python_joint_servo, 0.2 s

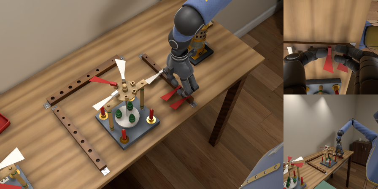R joints 126 34 -125 130 -62 20 10, 561 -155 883, -10 0 -99, -98 17 10, 17, tips 0 -20 159, 15 19 160, -15 19 160. Torso joints 554. Base. Camera 192 506 1972, 35 -42 -84, -76 -64 0
arm.servo_j([2.195, 0.601, -2.174, 2.265, -1.088, 0.349, 0.173])
arm.gripper.move(0.017)
arm.move_thumb(0.000, -0.020, 0.159)
arm.move_index(0.015, 0.019, 0.160)
arm.move_middle(-0.015, 0.019, 0.160)
torso.move(0.554)
base.move(0.000, 0.000, 0.000)

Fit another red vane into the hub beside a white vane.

arm.servo_j([2.194, 0.602, -2.174, 2.267, -1.087, 0.345, 0.174])
arm.gripper.move(0.010)
arm.move_thumb(0.000, -0.018, 0.159)
arm.move_index(0.015, 0.014, 0.160)
arm.move_middle(-0.015, 0.014, 0.160)
